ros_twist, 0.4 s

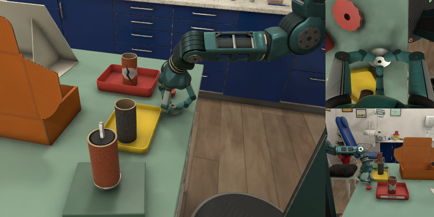R 347 133 849, 0 0 -100, -94 33 0, 22, tips 0 -20 135, 17 10 135, -16 9 136. Base. Camera -33 720 1320, 48 -67 -56, -80 -60 4

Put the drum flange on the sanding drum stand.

twist: {linear: {x: -0.015, y: 0.069, z: 0.158}, angular: {x: 0.11, y: -0.14, z: -0.04}}
gripper: {position: 0.007}
thumb: {thumb_x: 0.000, thumb_y: 0.000, thumb_z: 0.000}
index: {index_x: 0.000, index_y: 0.000, index_z: 0.000}
middle: {middle_x: 0.000, middle_y: 0.000, middle_z: 0.000}
cmd_vel: {linear: {x: 0.000, y: 0.000}, angular: {z: 0.000}}
